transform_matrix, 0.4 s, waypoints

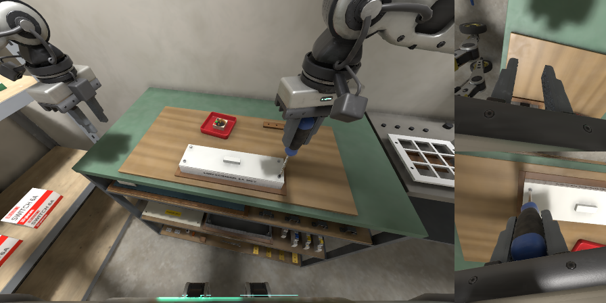R 351 -141 207, 0 0 -100, -14 99 0, 29. L 444 335 169, 0 0 -100, 98 -20 0, 32. Base. Head 0 50. Camera 116 0 449, 64 0 -77, 0 -100 0
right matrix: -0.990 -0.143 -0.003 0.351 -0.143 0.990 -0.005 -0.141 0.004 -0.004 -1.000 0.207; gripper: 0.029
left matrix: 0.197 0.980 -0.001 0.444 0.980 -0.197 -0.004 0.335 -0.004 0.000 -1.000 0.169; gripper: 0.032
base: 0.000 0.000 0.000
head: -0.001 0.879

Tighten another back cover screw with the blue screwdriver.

right matrix: -0.725 0.689 0.002 0.352 0.689 0.725 -0.002 -0.141 -0.003 0.000 -1.000 0.204; gripper: 0.000
left matrix: 0.197 0.980 -0.002 0.445 0.980 -0.197 -0.004 0.335 -0.004 -0.001 -1.000 0.169
head: 0.005 0.862
